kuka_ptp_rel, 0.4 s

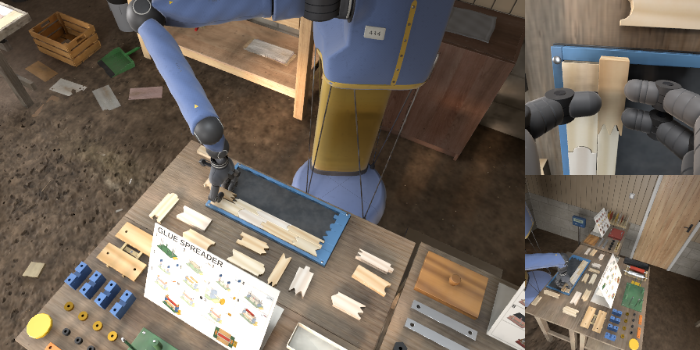R joints 96 82 -121 119 -67 -12 -28, 495 -558 45, 0 0 -100, -89 46 0, 20, tips 0 -22 159, 15 20 160, -15 20 161. Torso joints 780. Base. Camera 1330 -368 1326, -58 -3 -81, -4 100 -1

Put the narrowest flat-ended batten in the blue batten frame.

PTP_REL {A1 -0.50, A2 -0.90, A3 0.08, A4 -0.28, A5 0.44, A6 -0.08, A7 0.56}
GRIP(4.6)
